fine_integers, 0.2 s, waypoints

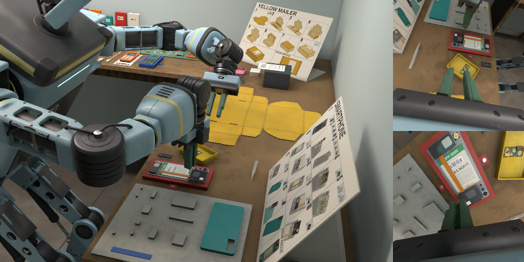R 512 -34 72, 0 0 -100, 32 95 0, 8. L 529 181 126, -4 -72 -70, -100 6 0, 20. Base. Camera 728 -940 676, -19 86 -48, 97 24 4
51163,-3351,7240,5077,30990,74,777,52901,18139,12608,16855,-18010,7175,2032,0,0,0

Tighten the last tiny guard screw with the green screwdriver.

51151,-3449,7040,16940,26402,102,0,52956,18099,12622,16883,-17906,7103,2033,-13,-25,-1
